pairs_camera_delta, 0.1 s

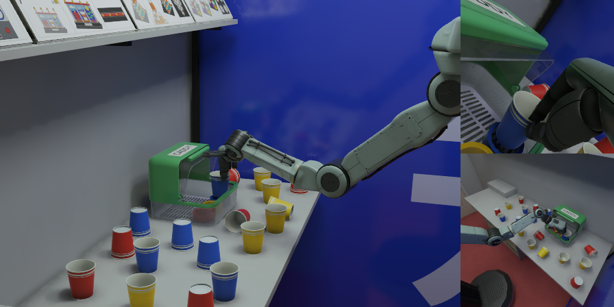R -23 81 2086, -10 81 58, -6 -59 80, 0, tips 19 48 148, 22 63 150, 8 54 76, -14 52 68. Base. Camera 742, 1 -97 -26

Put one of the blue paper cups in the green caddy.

position x=+0 y=+23 z=+5 rotation rx=+0.1 ry=+0.0 rz=+0.0 thumb thumb_x=+1 thumb_y=+8 thumb_z=-3 index index_x=+1 index_y=-9 index_z=-3 middle middle_x=+0 middle_y=+0 middle_z=+0 ring ring_x=+0 ring_y=-1 ring_z=+0
